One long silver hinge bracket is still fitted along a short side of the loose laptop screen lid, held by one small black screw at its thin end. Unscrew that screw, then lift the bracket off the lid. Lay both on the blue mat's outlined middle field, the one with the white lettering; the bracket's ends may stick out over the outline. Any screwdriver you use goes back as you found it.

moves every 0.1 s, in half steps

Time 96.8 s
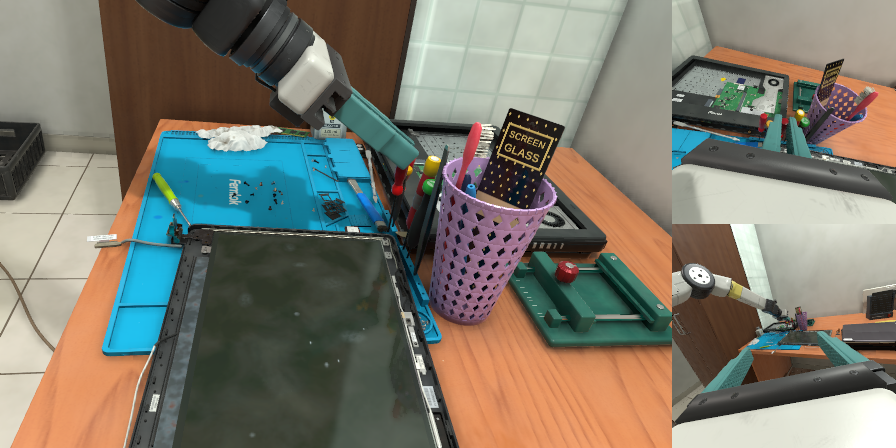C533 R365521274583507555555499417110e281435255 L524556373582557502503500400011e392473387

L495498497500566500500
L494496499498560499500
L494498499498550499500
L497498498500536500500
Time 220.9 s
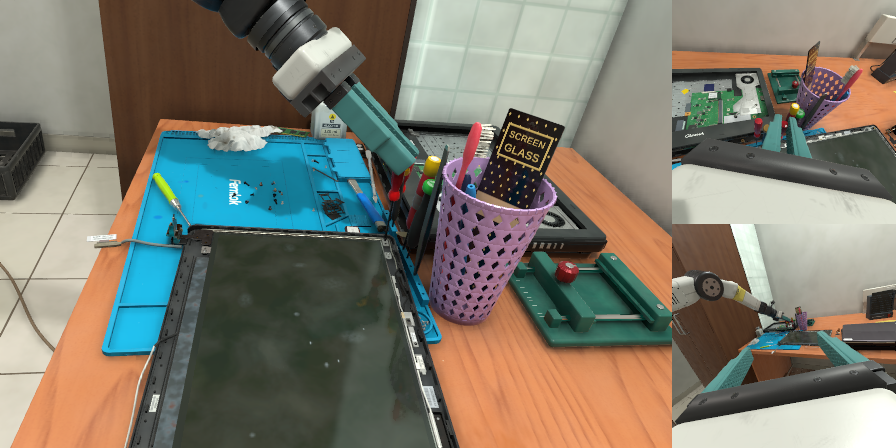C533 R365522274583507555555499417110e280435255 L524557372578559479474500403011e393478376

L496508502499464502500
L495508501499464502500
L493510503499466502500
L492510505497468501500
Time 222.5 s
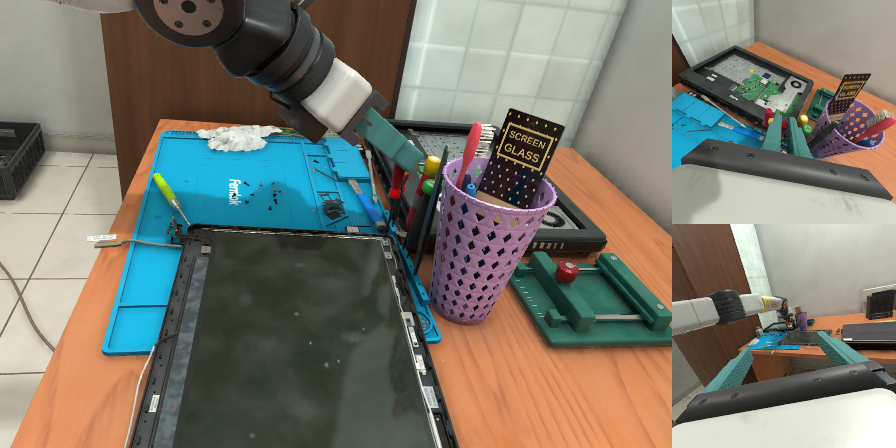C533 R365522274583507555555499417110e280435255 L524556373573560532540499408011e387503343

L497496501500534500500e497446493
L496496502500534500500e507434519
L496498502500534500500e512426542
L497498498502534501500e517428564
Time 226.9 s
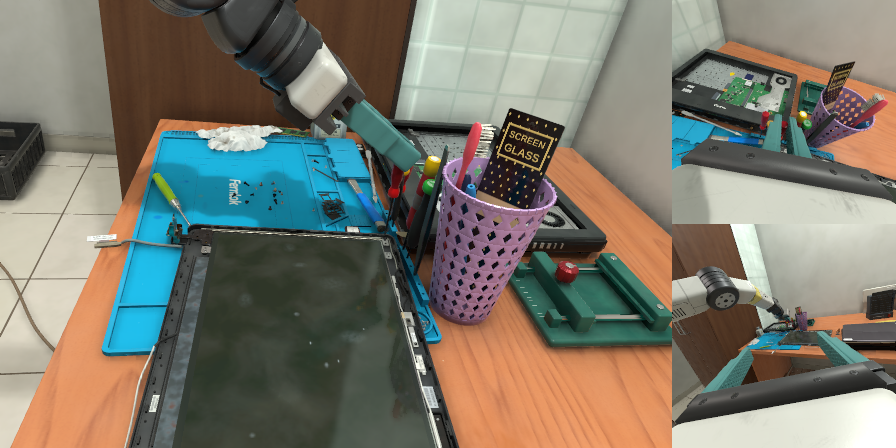C533 R365521274583507555555499417110e280435255 L524556374579560513517499401011e388487347

L495498497500534500500e517436583
L495496497500534500500e515456584
L496496495502534501500e513478571
L496498495502536501500
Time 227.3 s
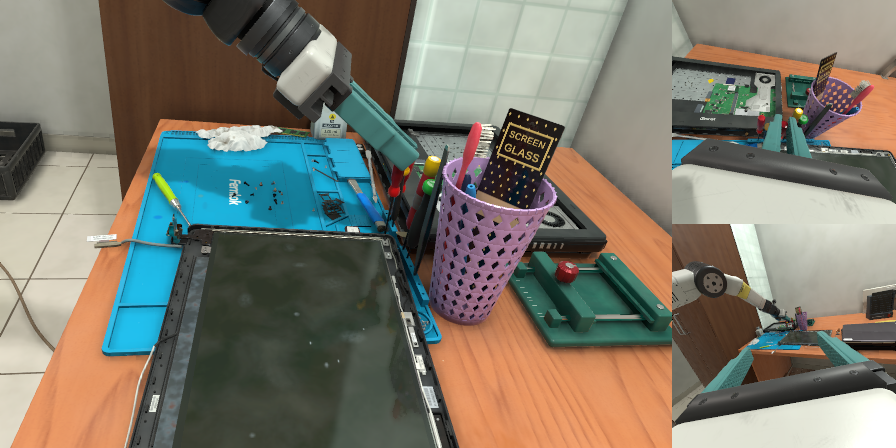C533 R365521274583507555555499417110e280435255 L524556373580560494492500400011e391476364

L496498495500546500500
L495498497498554499500
L495498497498550499500
L495500497500540500500
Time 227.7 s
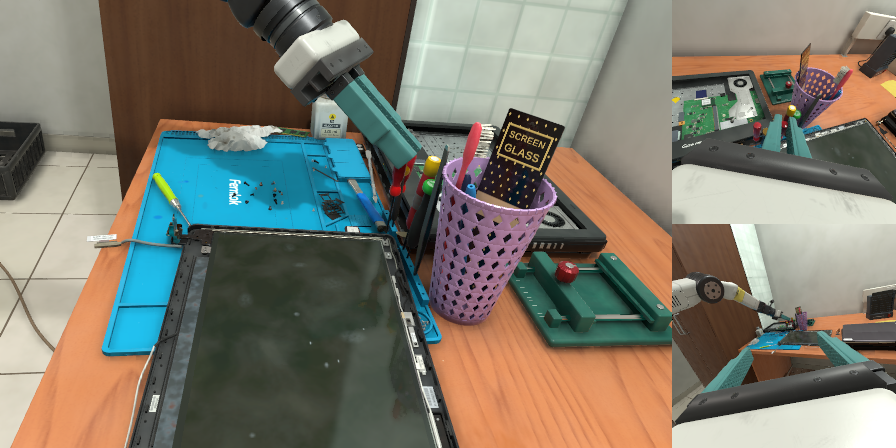C533 R366521274583507555555499417110e280435255 L524556372573559466458500409011e394480377

L494500499500528500500
L493500500500516500500
L494498499500508500500
hold
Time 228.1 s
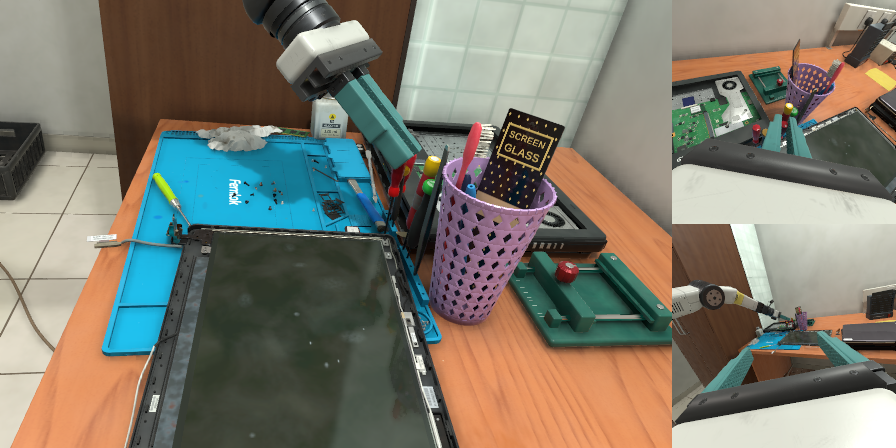C533 R366522274583507555555499417110e280435255 L524556372569560459449500414011e395486383

L497498501
hold
hold
L489492498
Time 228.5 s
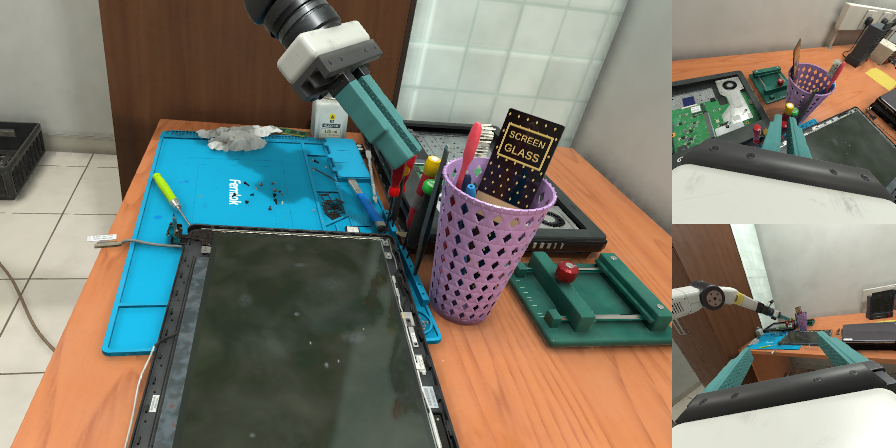C533 R366522274583507555555499417110e280435255 L524556372569560459449500414011e395487383

L484488500500498500500
L482486510499490502500
L482490522498480503500
L487494537495468504500
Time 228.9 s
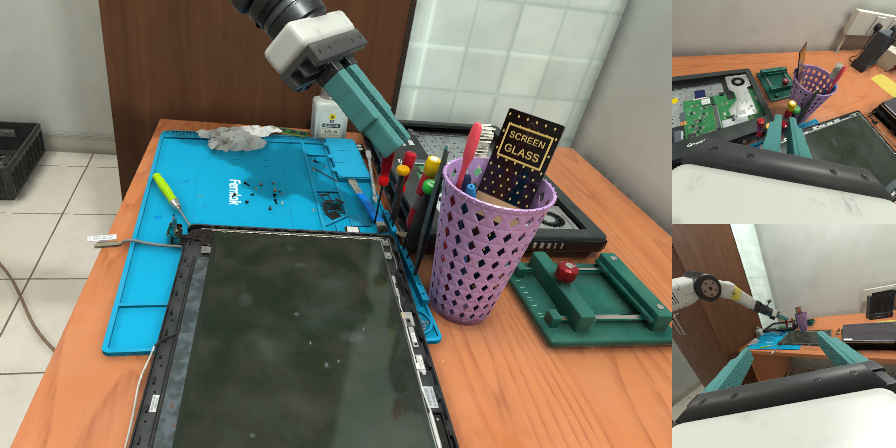C533 R366521274583507555555499417110e280435255 L521554375572560465458498409011e393478381

L493498547495458504500
L494500552497454505500e493478470
L496500549497456505500e495490469
L505500543496466502500e502508478
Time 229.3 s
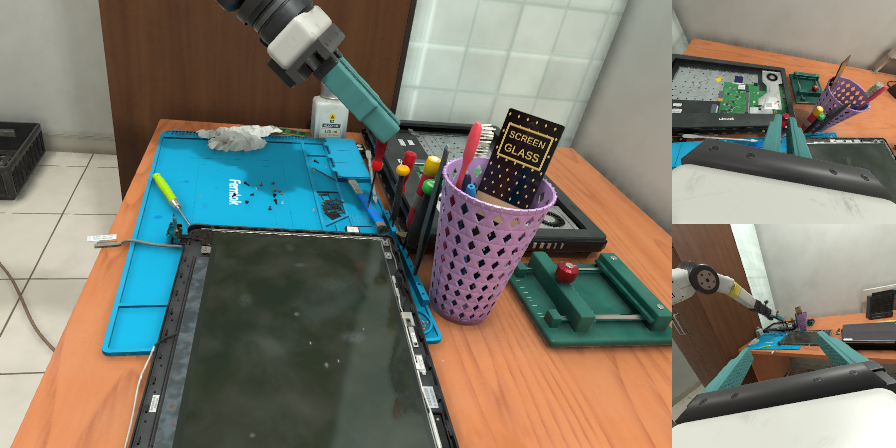C533 R365522274583507555555499417110e280435255 L520555386578562487489493401011e391471376

L513502529497476501500
L523504516499488502500
L526504507500496500500
L517506503
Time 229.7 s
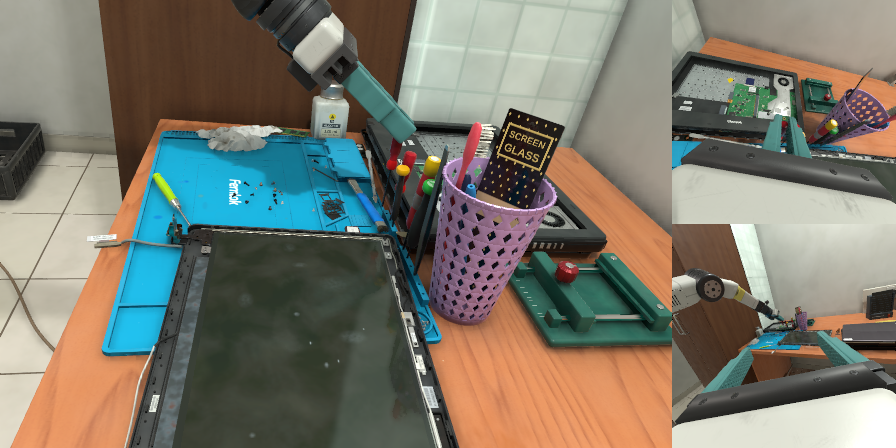C533 R366522274583507555555499417110e280435255 L526556389578563493497492400011e393478374

L507504500
L502502501
L499504502
hold
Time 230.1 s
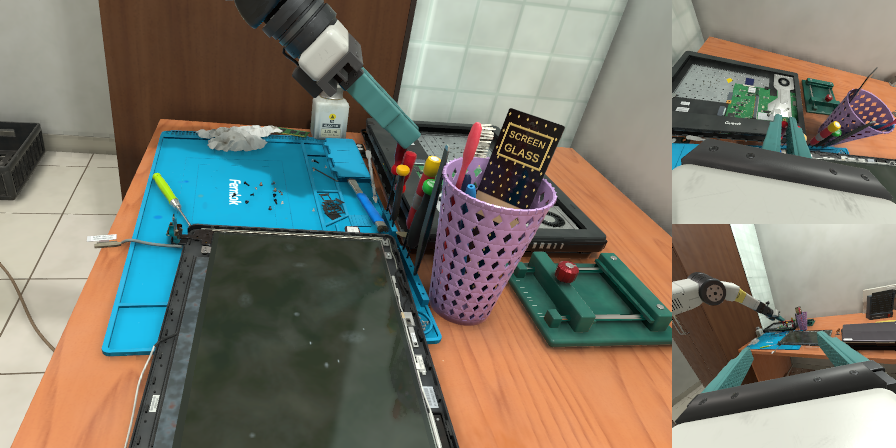C533 R365521274583507555555499417110e280435255 L527558389578562493497492400011e394482375

hold
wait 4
L497498498
L497500498
L496502500
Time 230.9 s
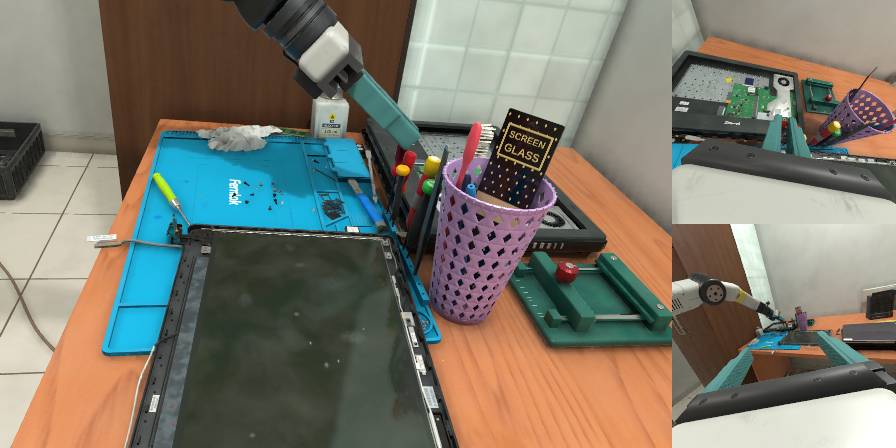C533 R366522274583507555555499417110e280435255 L527558389578562493497492400011e394482375

L497502501
L496502502
hold
hold
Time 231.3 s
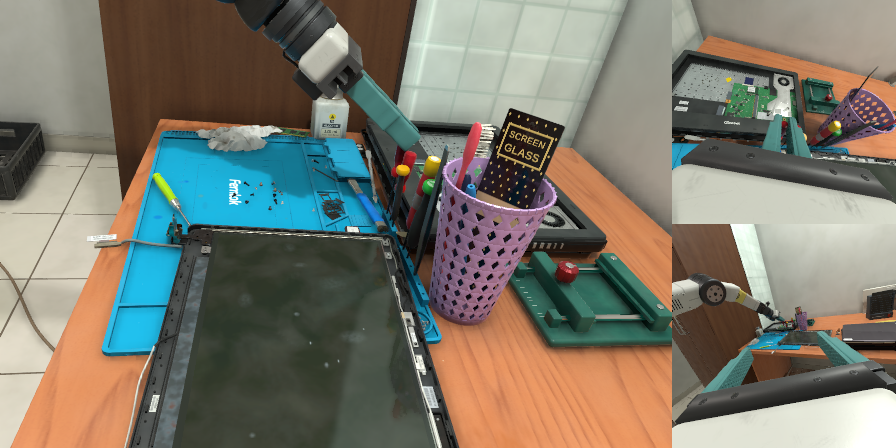C533 R365521274583507555555499417110e280435255 L527558389578562493497492400011e394482375

hold
L496502500
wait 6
L496500502
hold
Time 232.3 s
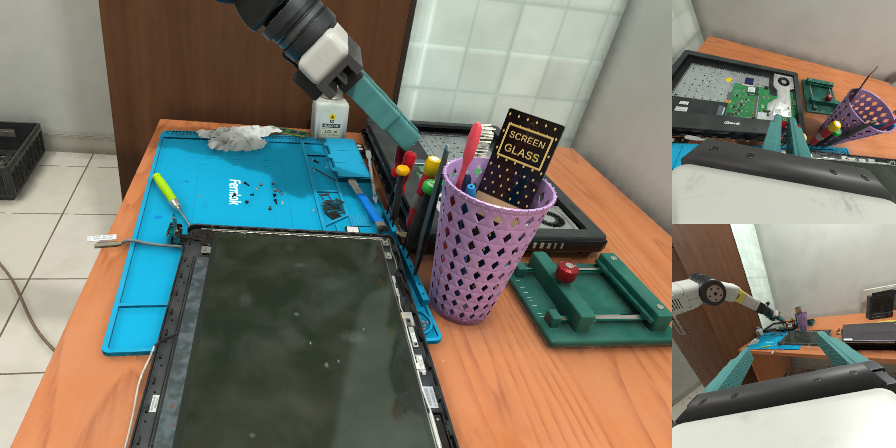C533 R366522274583507555555499417110e280435255 L527558389578562493497492400011e394482375

L496498502
hold
L496498502
hold
L496498502
L496498502
L496498502
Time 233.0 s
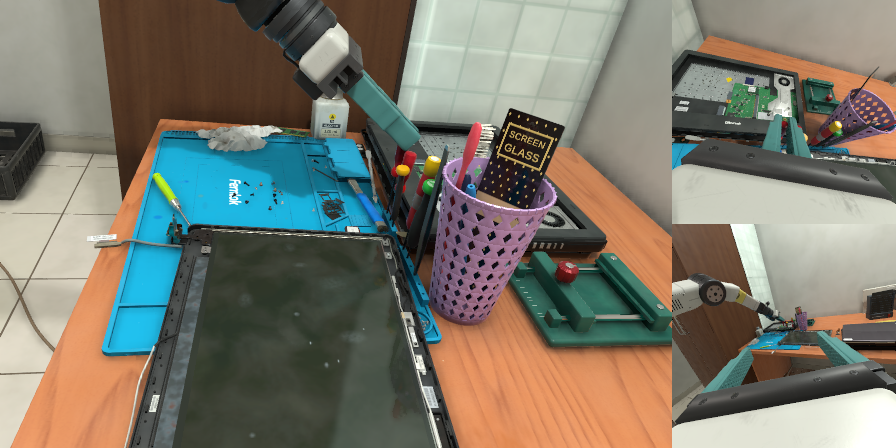C533 R366522274583507555555499417110e280435255 L527558390578562493497492400011e394482376

hold
hold
L496500500
L497502498
L495502497
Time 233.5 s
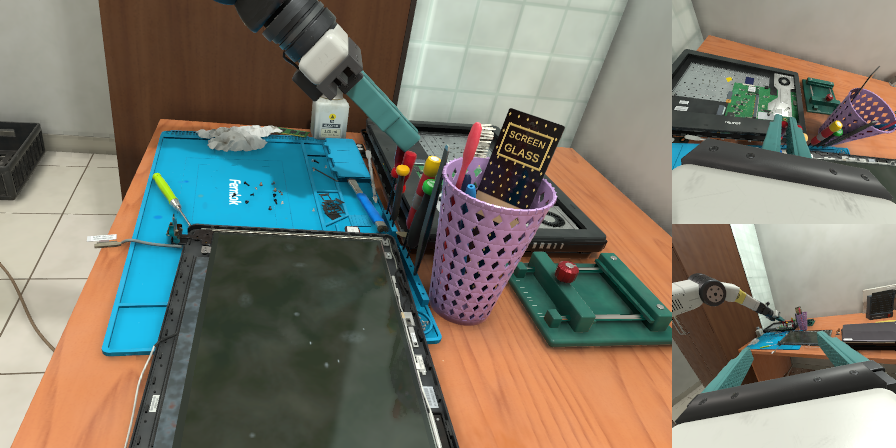C533 R365521274583507555555499417110e280435255 L527559390578562493497492400011e394483376

hold
hold
hold
L496500500
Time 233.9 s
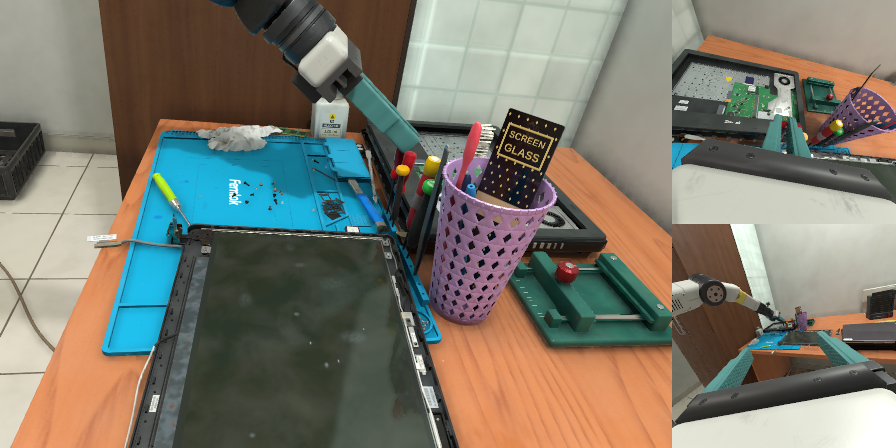C533 R366521274583507555555499417110e280435255 L527559389578562493497492400011e394483375

L496504500
L496504500
L496502500
L496502500
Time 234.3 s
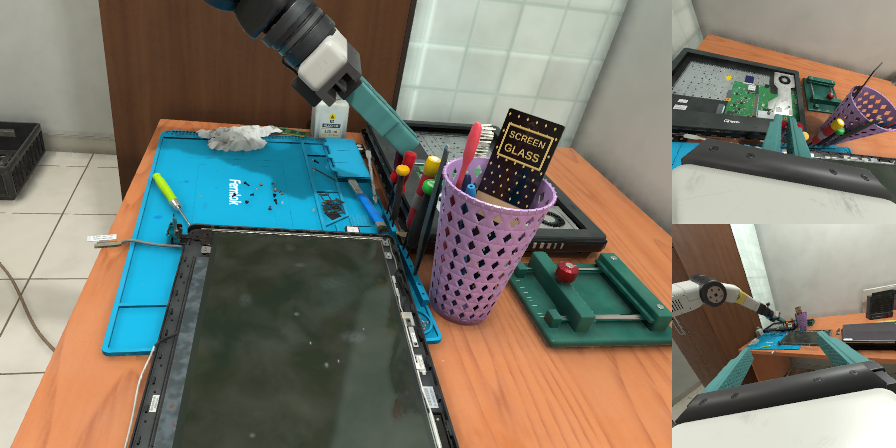C533 R365521274583507555555499417110e280435255 L527560389578562493497492400011e394483376

hold
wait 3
L496500500500500500510
L496498500500500500506
hold
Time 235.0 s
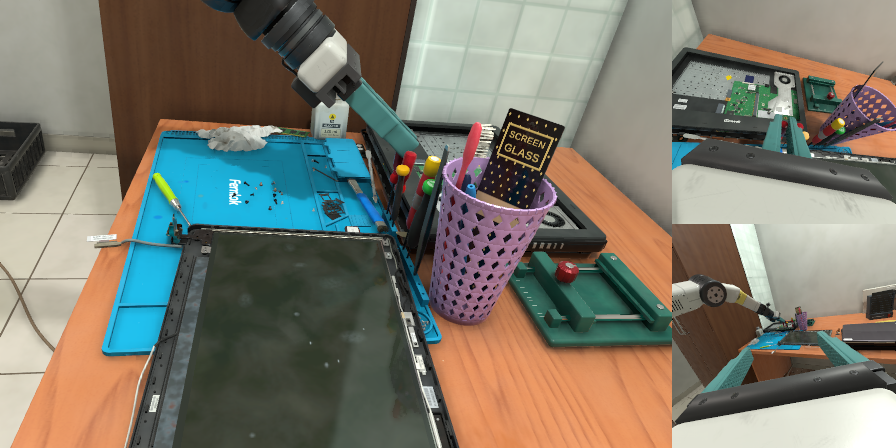C533 R366522274583507555555499417110e280435255 L527560389578562493497493400011e394483376

hold
hold
hold
hold
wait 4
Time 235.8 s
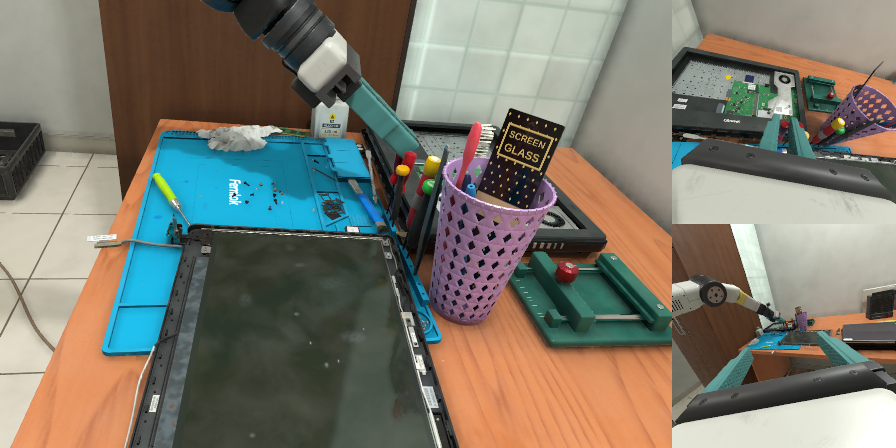C533 R366521274583507555555499417110e280435255 L527560389578562493497492400017e394483376

L488496500
L478494498
L467492496
L460492497
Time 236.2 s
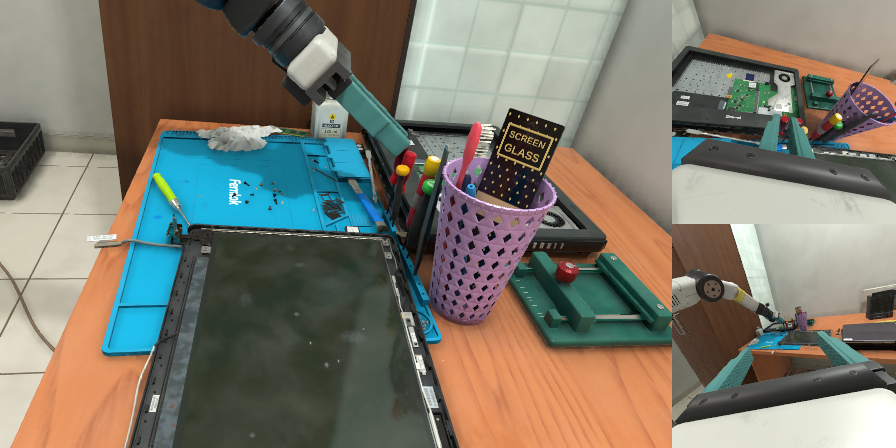C533 R366521274583507555555499417110e280435255 L523560389578562493497492400017e393477375

L460498490503498502500
L463504480507496504496
L472516465513494506500
L481528454519492507493
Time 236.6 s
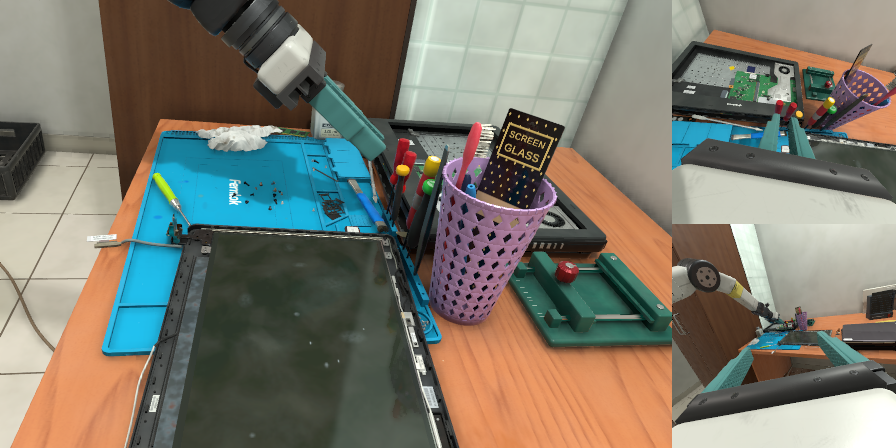C533 R365521274583507555555499417110e280435255 L517561384577564499500498400017e391471370

L487532448521490508500
L491528453520490505500
L499524460516492505500
L509524473512494503500
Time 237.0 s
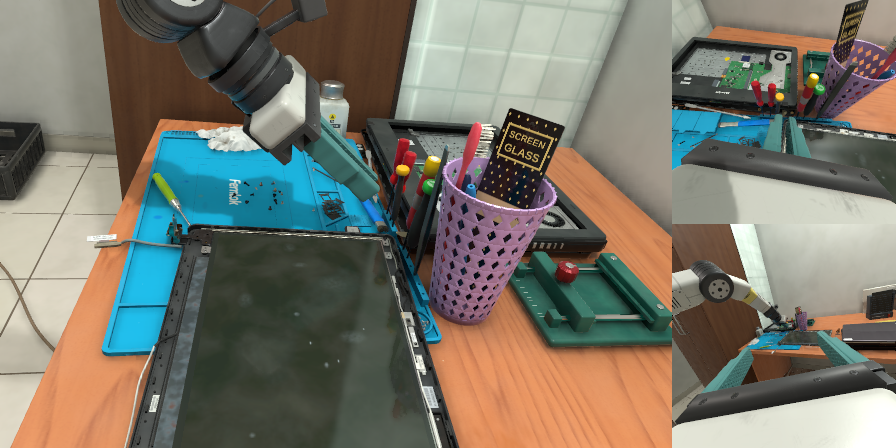C533 R366522274583507555555500417110e280435255 L516568374573567513506512401010e388483350

L520526486508496502500
L525526497
L524524503
R499498502 L520520503
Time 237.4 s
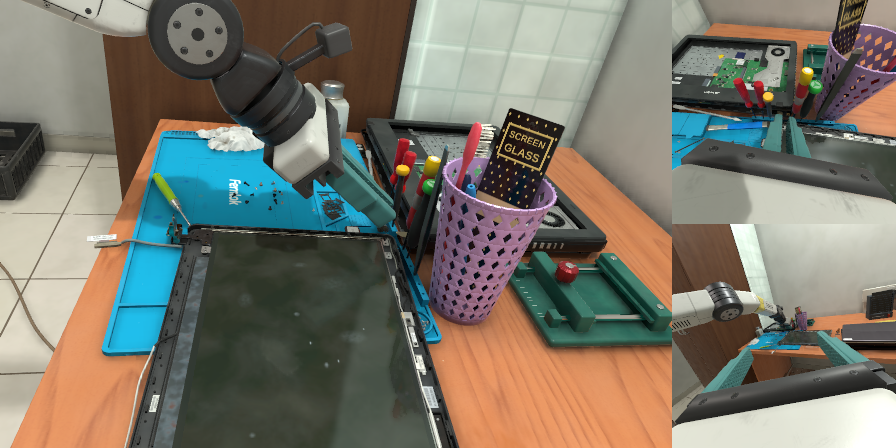C533 R365521274583507555555499417110e280435255 L521574372572568516508516402010e390499349

L511514502
L505510503
R497500501 L502506501
L499504502
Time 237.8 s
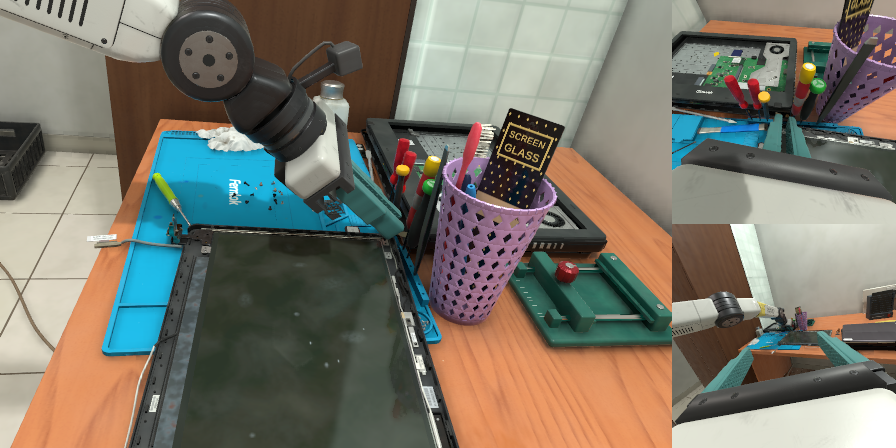C533 R366522274583507555555499417110e280435255 L524577372572568516508515402010e391505352

L499500502
hold
R497498501
hold
hold
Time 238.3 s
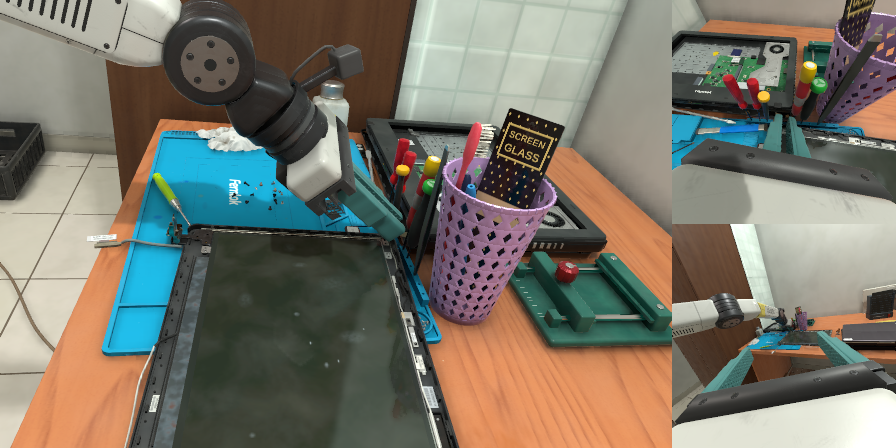C533 R365522274583507555555499417110e280435255 L524577372572568516508515401010e391506353

L495498501501500498500
L493502503
L495504501
L496504502
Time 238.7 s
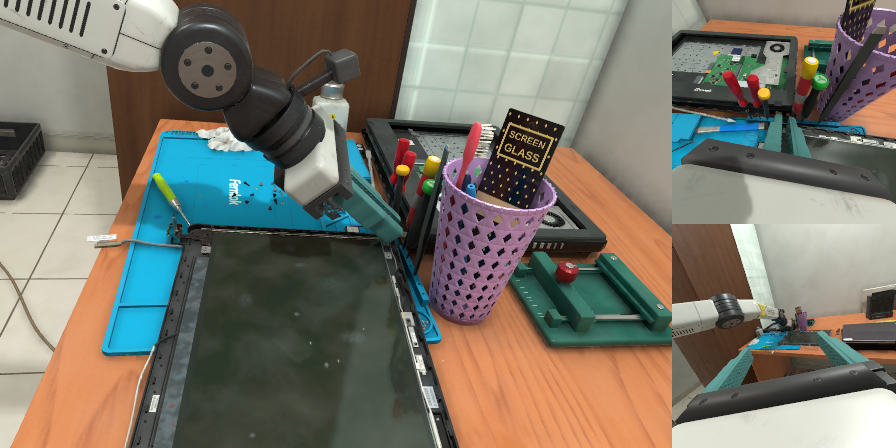C533 R365522274583507555555499417110e280435255 L524579373572567516508516402010e391506352

L496504502
L495504501
L496502500
hold
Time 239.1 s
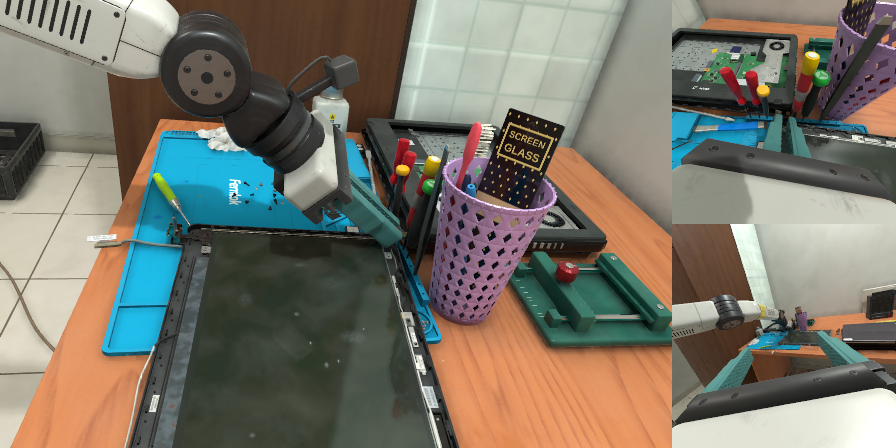C533 R365522274583507555555499417110e280435255 L524580372572567517508516402010e391507353

hold
hold
L496496502500500500497
hold
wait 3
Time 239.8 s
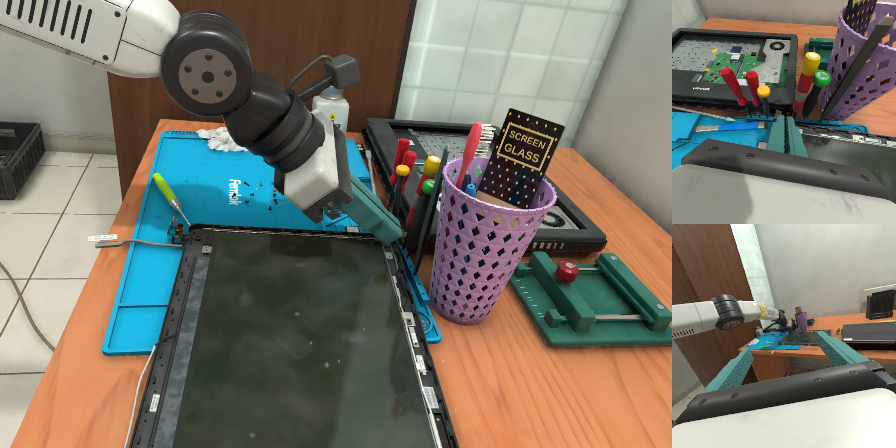C533 R365522274583507555555499417110e280435255 L524580373572567517508516402004e391507353

hold
L496498500500500500497
hold
L497498501500500500506
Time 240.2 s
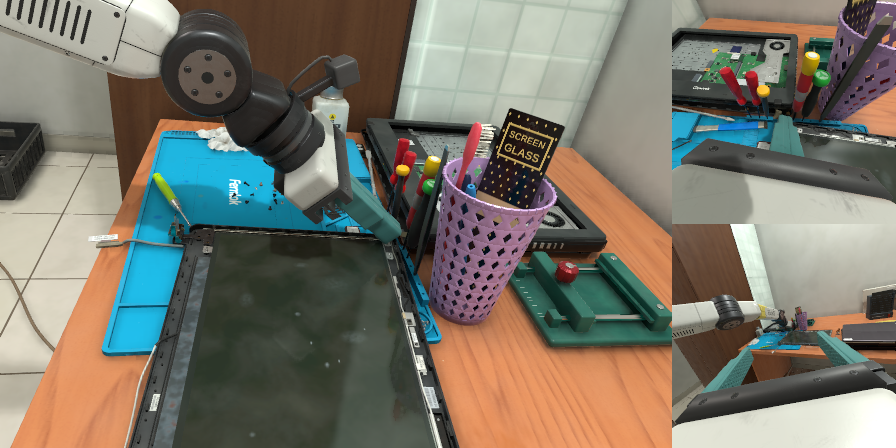C533 R365522274583507555555499417110e280435255 L524580373572567517508516402000e391507353

hold
hold
hold
hold
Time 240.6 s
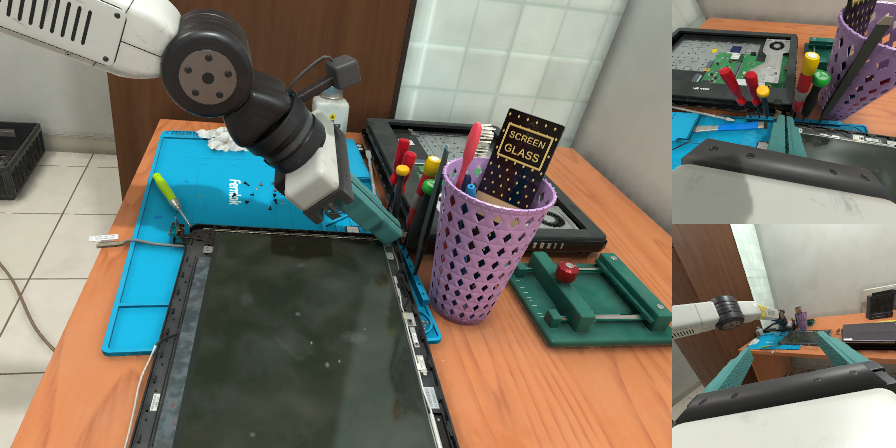C533 R365522274583507555555499417110e280435255 L524580373572567517508516402002e391508353

hold
L495496501
hold
hold
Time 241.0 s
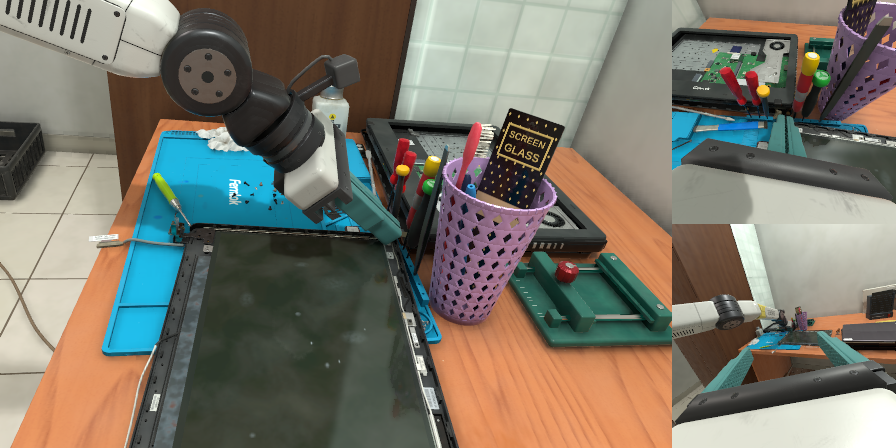C533 R365522274583507555555499417110e280435255 L524580372572567517508516402002e391507353

L496494502
L497492501
L497490501
L496490502
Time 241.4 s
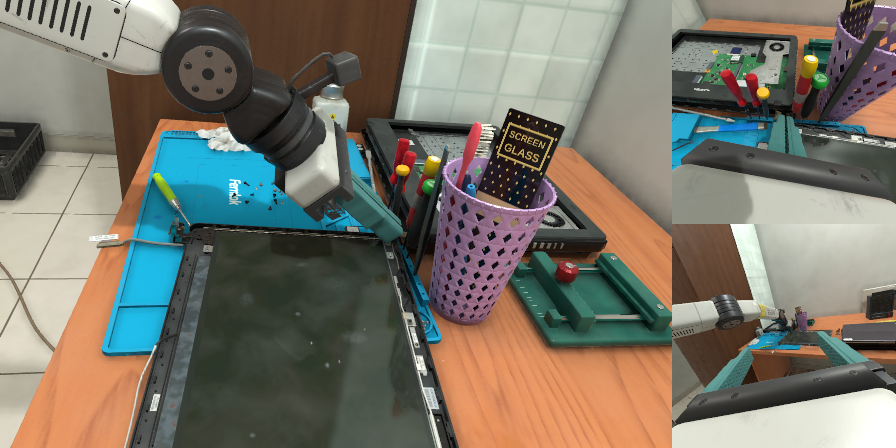C533 R365522274583507555555499417110e280435255 L524579373572567517508516402002e391507353

L495490501
L496492500
L497490501
L496488502
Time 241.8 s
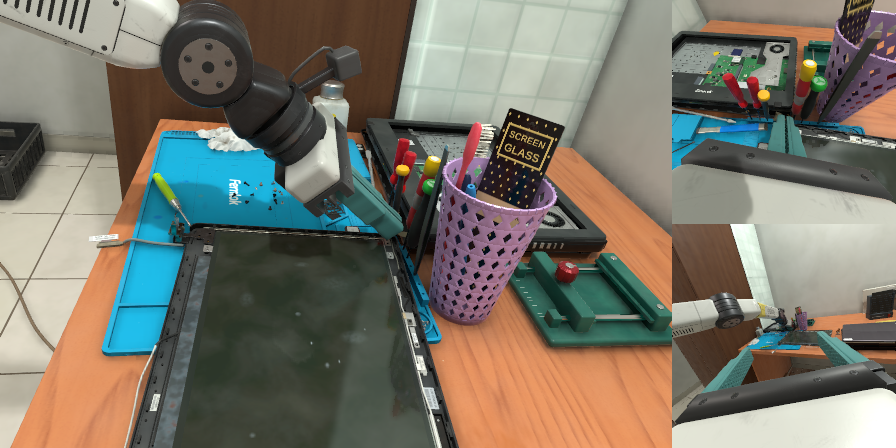C533 R365522274583507555555499417110e280435255 L524578372572567517508516402002e391506352

L495488501
L496490500
hold
hold
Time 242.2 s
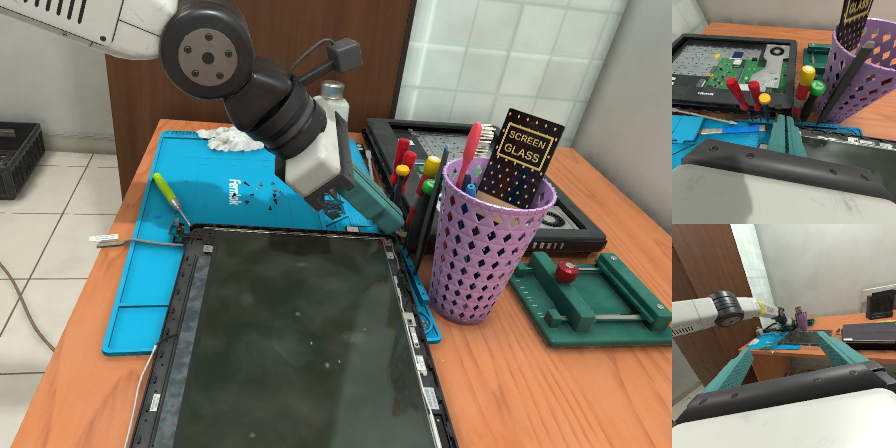C533 R365522274583507555555499417110e280435255 L524576372572567517508516402002e390504352

hold
hold
L498498503497500498508
L500500504494500499500
L500502504494500499500
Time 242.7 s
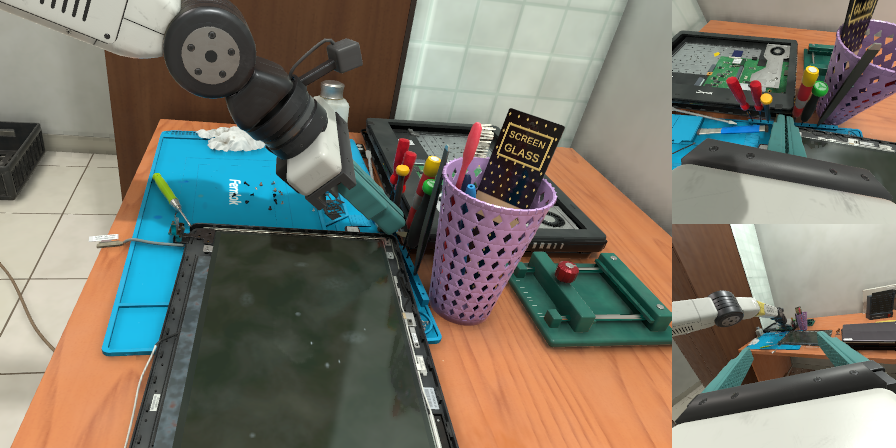C533 R365522274583507555555499417110e280435255 L524577373572567515508513401008e391504353

L499502502496500500500
L498502499
L497504501498502499500
L496504502
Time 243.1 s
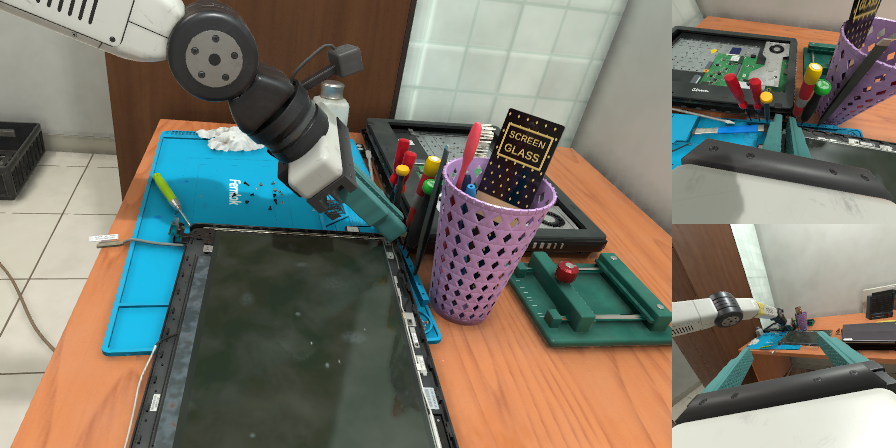C533 R365522274583507555555499417110e280435255 L525578373573567513507511401010e391505355

L496504502
L496504500
L495504501
hold
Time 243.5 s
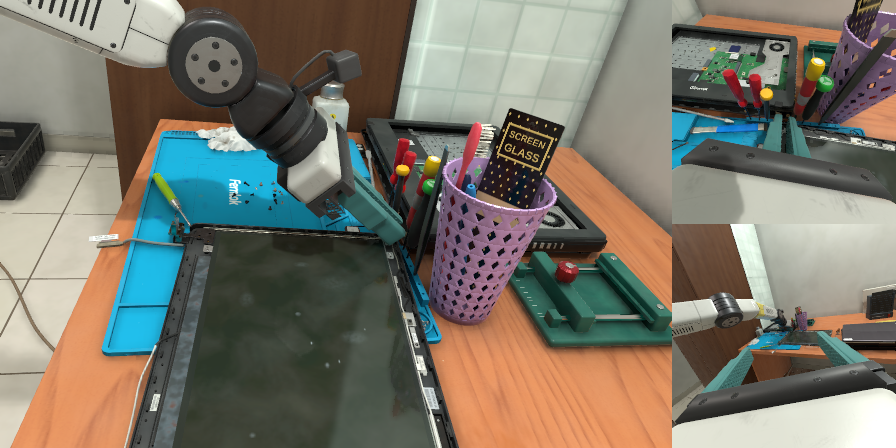C533 R365522274583507555555499417110e280435255 L524579373573567513507511401010e391505355

hold
L497498501
hold
hold
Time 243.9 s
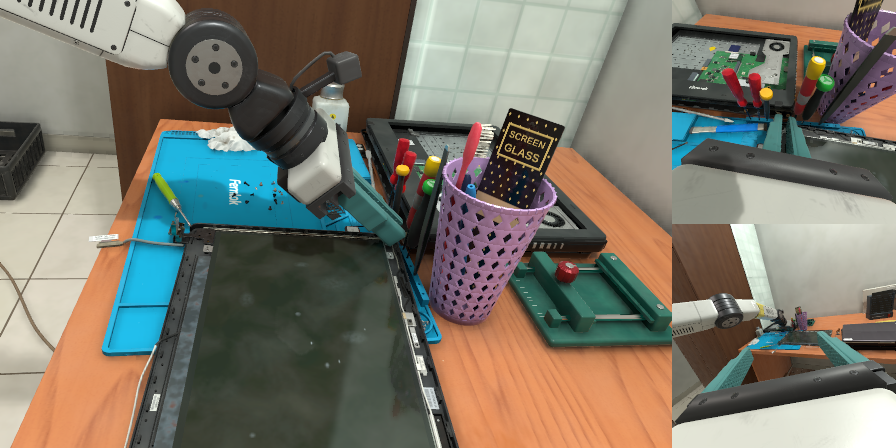C533 R365522274583507555555499417110e280435255 L525579373573567513507511401010e391506355

hold
hold
hold
hold
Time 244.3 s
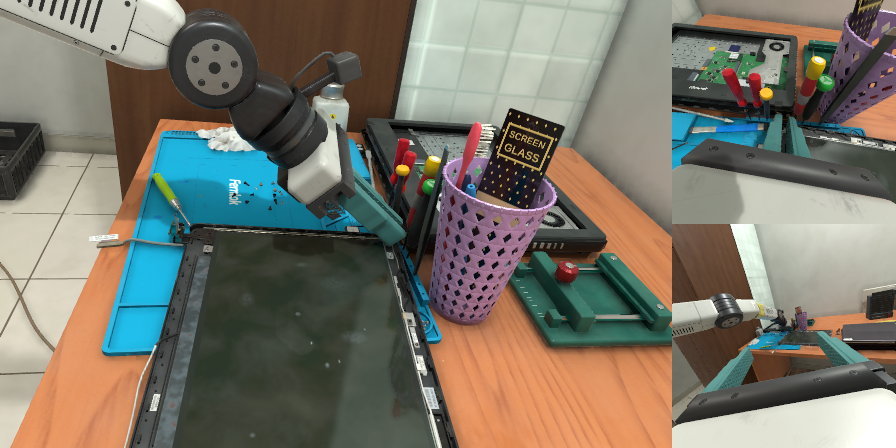C533 R365522274583507555555499417110e280435255 L525579373573567513507511401010e391506355

hold
hold
hold
hold
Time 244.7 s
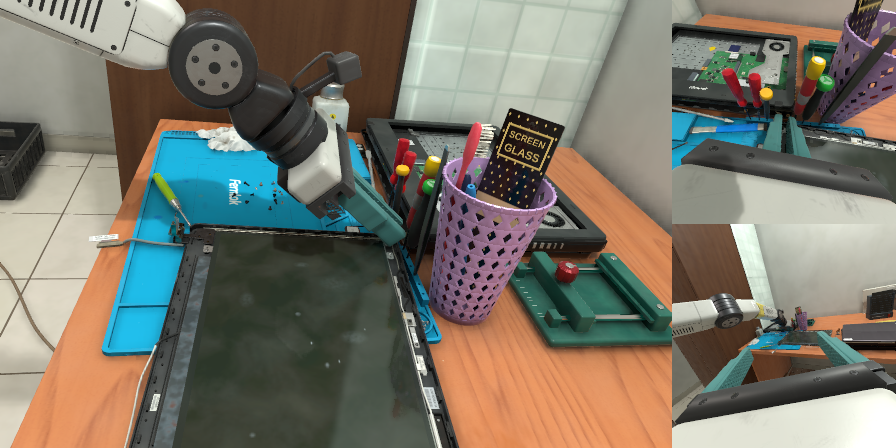C533 R365522274583507555555499417110e280435255 L525579373573567513507511401010e391506355

hold
hold
hold
hold
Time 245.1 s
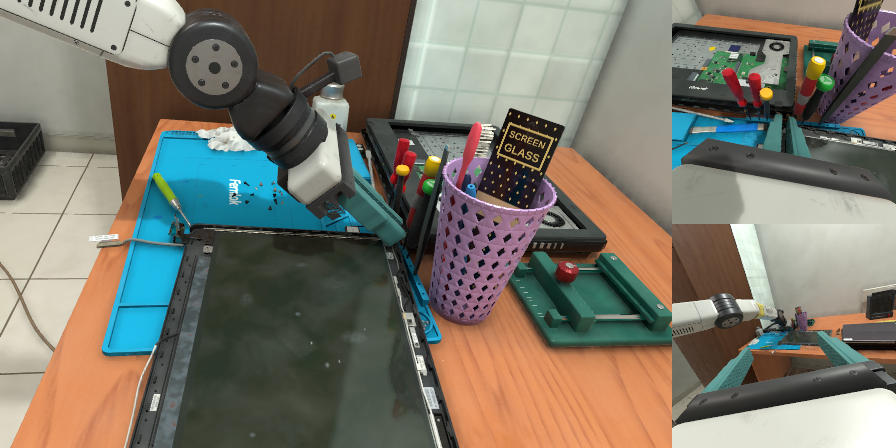C533 R365522274583507555555499417110e280435255 L525579373573567513507511401010e391506355

hold
hold
L495498501
hold
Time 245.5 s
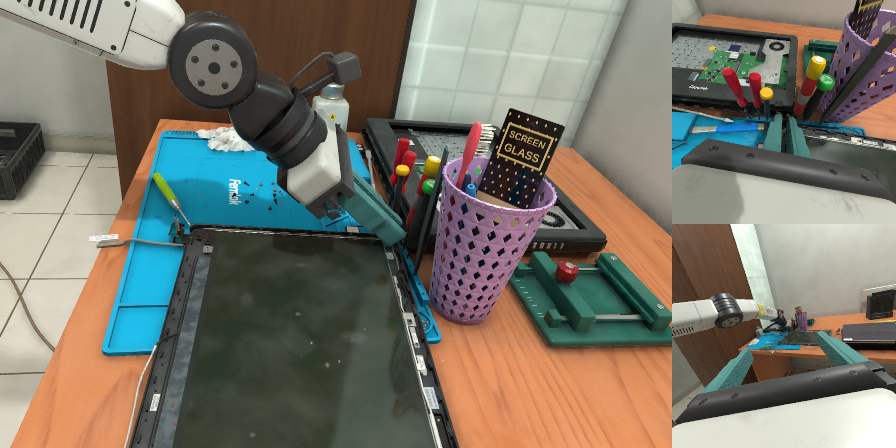C533 R365522274583507555555499417110e280435255 L524580373573567513507511401010e391506355

hold
L496498500500500500497
hold
hold
hold
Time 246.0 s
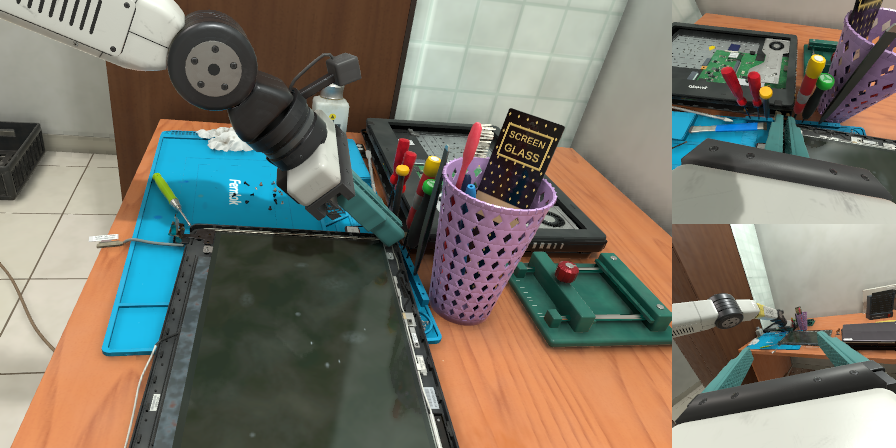C533 R365522274583507555555499417110e280435255 L524580373573567513507511401004e391506355

L496498502500500500497
hold
L496496502500500500504
hold
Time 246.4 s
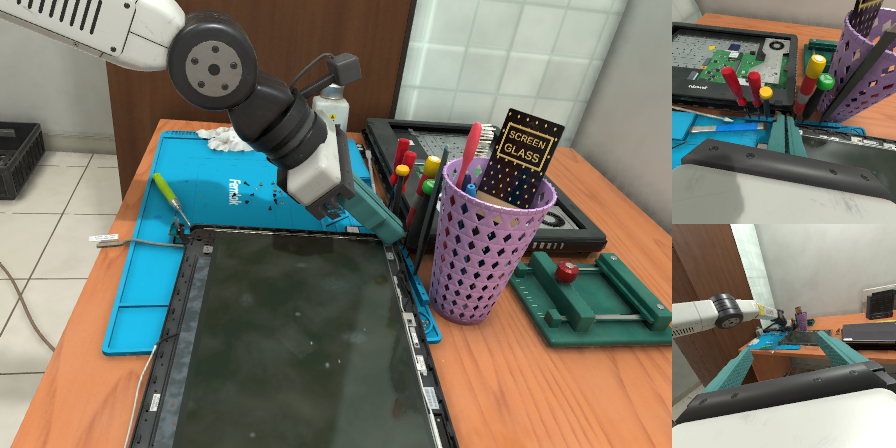C533 R365522274583507555555499417110e280435255 L524580373572568513507511401003e391506355

hold
hold
hold
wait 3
L496498502500500500497
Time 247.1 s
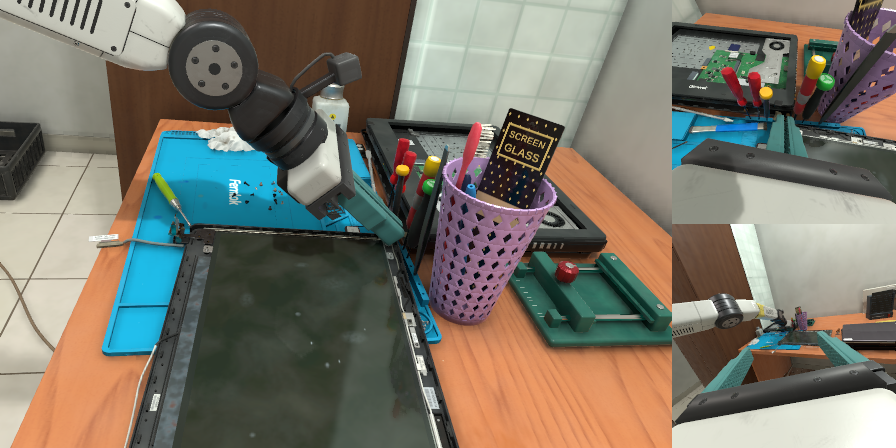C533 R365522274583507555555499417110e280435255 L525580373572568513507511401004e391506355

hold
hold
L496496500501500498509
hold
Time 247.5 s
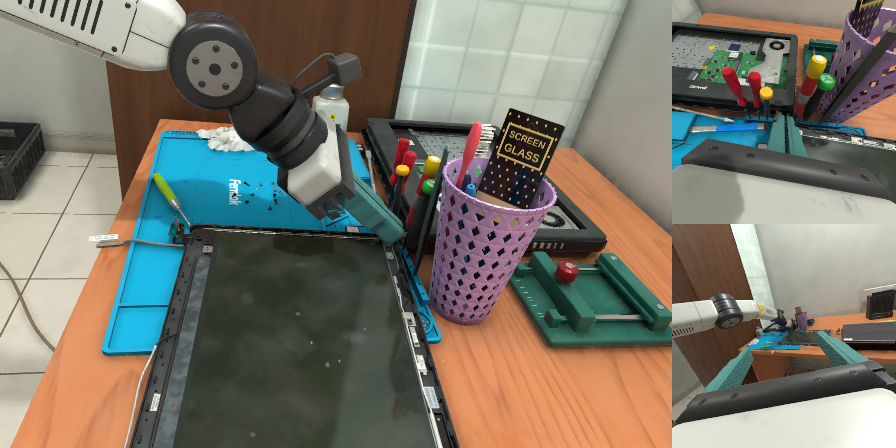C533 R365522274583507555555499417110e280435255 L525580373573567513507511401003e391506355

hold
hold
hold
hold
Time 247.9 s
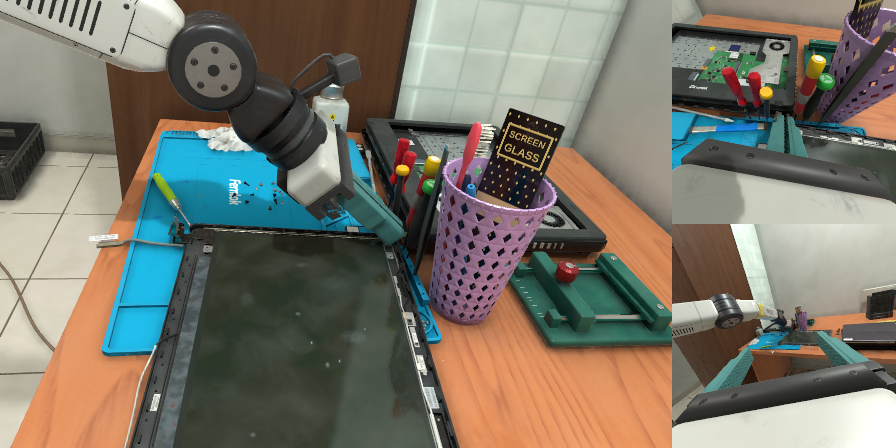C533 R365522274583507555555499417110e280435255 L525580373573567513507512401004e391506355

hold
L496494500
hold
L496494500
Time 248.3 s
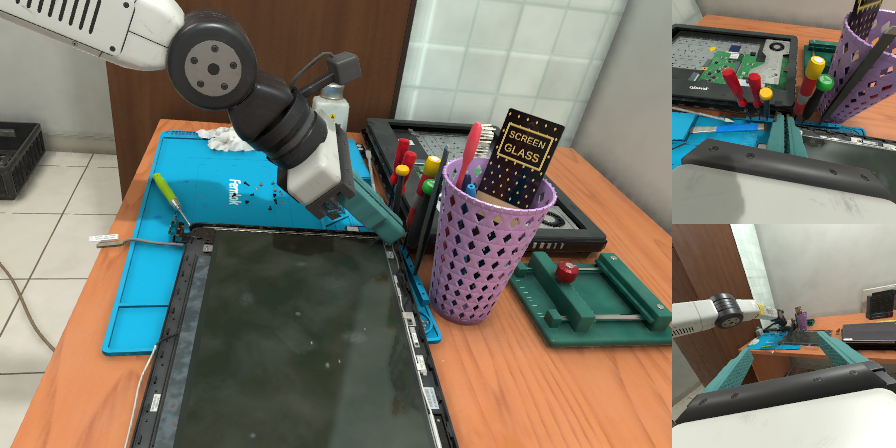C533 R365522274583507555555499417110e280435255 L525579373573567513507512401004e391506355

L496494500
L496492500
hold
L495492501
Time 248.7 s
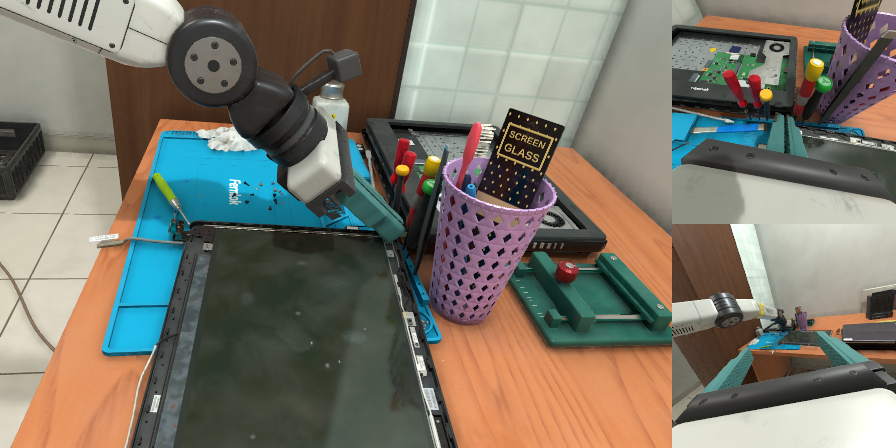C533 R365522274583507555555499417110e280435255 L525579373573567513508512401004e391505355

hold
hold
L497496501
L497496501
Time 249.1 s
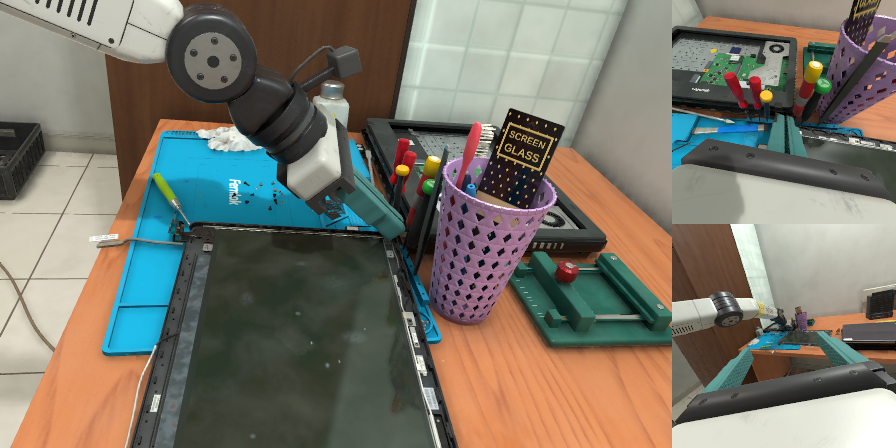C533 R365522274583507555555499417110e280435255 L525578373573567513507512401003e391505355

hold
hold
hold
hold
